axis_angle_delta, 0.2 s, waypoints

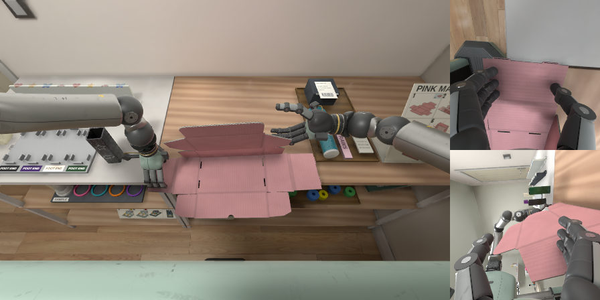R 535 -163 1098, 10 99 -8, 0 -8 -100, 112, tips 0 -65 145, 23 64 147, 0 64 147, -23 65 146. L 484 240 880, -1 0 -100, 100 -1 -1, 90, tips 0 54 145, 23 -53 147, 0 -54 147, -23 -53 147. Base. Head 0 56. Camera 124 -2 1562, 56 0 -83, 0 -100 0

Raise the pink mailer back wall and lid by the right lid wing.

right position: -8.0 2.0 -4.0; rotation: -0.97 0.14 -0.18 12.0; gripper: 11.2; thumb: 0.0 -0.1 -0.1; index: 0.0 0.1 0.0; middle: 0.0 0.0 0.0; ring: 0.0 -0.1 0.1
left position: -0.1 0.0 -0.9; rotation: -0.19 -0.92 0.33 1.0; gripper: 9.0; thumb: 0.0 0.2 0.0; index: 0.0 0.1 0.0; middle: 0.0 0.3 0.1; ring: 0.0 0.1 0.0
base: -0.1 0.0 0.0
head: 0.4 -0.1
